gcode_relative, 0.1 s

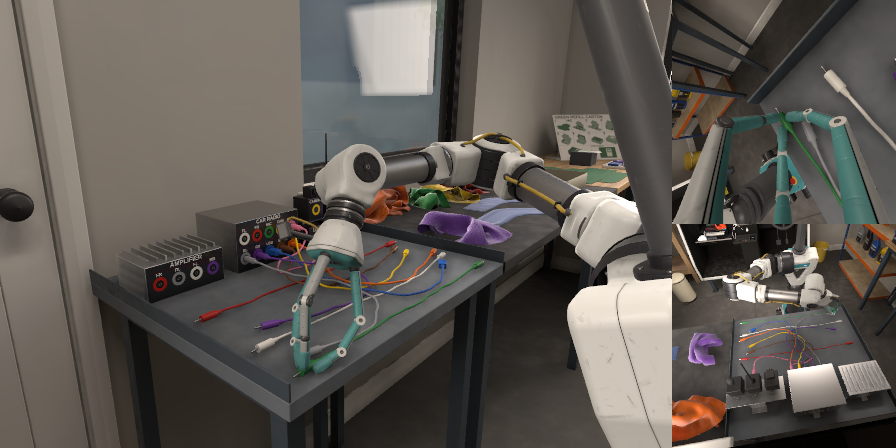R 483 134 13, -18 56 -81, 25 -77 -59, 12, tips 0 -13 199, 11 3 199, -12 4 198. Base. Camera 88 522 357, 64 -72 -26, -75 -66 0

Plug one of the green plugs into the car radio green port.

G91 G1 X1.5 Y3.0 Z19.2 A0.0 B-0.1 C-1.5 S0.0
M100 (base) -0.4 0.0 0.0
